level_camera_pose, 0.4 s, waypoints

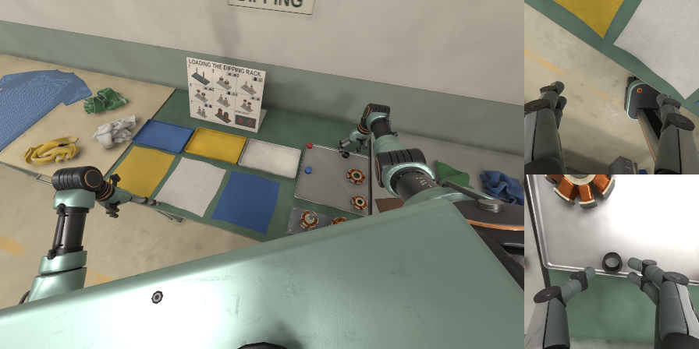R 435 708 525, 0 100 0, -99 0 10, 45, tips 0 -32 145, 12 30 146, -12 31 146. L -478 641 207, 0 100 0, 97 0 23, 126, tips 0 75 145, 12 -74 147, -12 -74 147. Base. Camera 755, 0 88 48, 100 0 0
R609677381500600500401500510045t500500500i500500500m500500500 L381660302500600500597500523126t500500500i500500500m500500500 B500500500

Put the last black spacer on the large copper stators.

R608683381500600500401500510046
